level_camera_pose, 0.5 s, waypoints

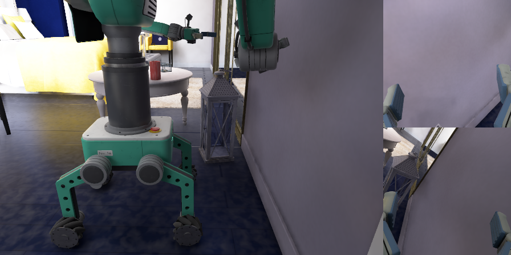R 198 53 717, 29 7 95, 88 -42 -24, 116. L 91 16 1283, 83 7 -55, -55 6 -83, 116. Base. Camera 741, 0 37 93, 100 -1 0
R549513429529507595588458476116 L523504571583507445445506417116 B500500500

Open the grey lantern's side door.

R549513429529507595588458477116 B502477437
